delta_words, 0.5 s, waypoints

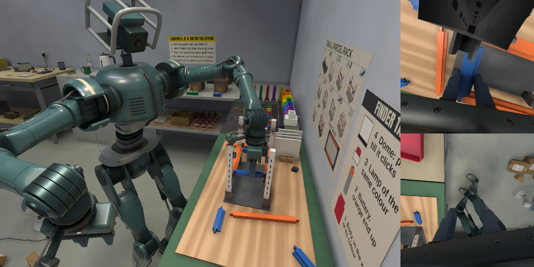R -229 407 325, -8 94 34, -99 -5 -10, 41. L 177 501 676, -1 100 -4, 21 4 98, 26. Base. Camera 645, -1 45 89, 100 3 0

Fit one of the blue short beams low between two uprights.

R right 0 L left 5 down 1 near 13 cw 4 close 25 B500500500
